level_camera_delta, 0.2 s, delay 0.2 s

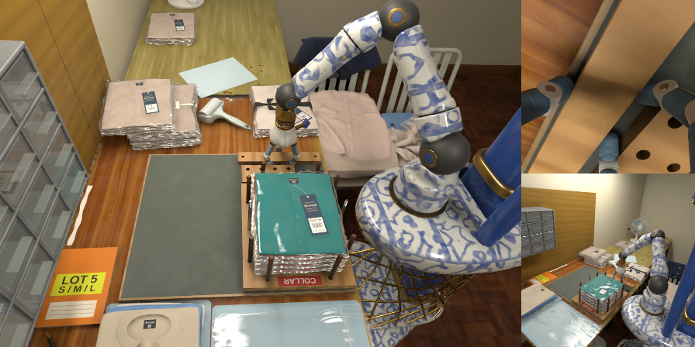R 109 828 811, 0 100 0, 6 0 -100, 55, tips 0 -40 147, 27 17 148, -31 18 147. Base. Camera 856, 4 74 67, 100 -5 0

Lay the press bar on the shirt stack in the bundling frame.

R501490501500500500475t500516496i488491494m515490494 B500500500
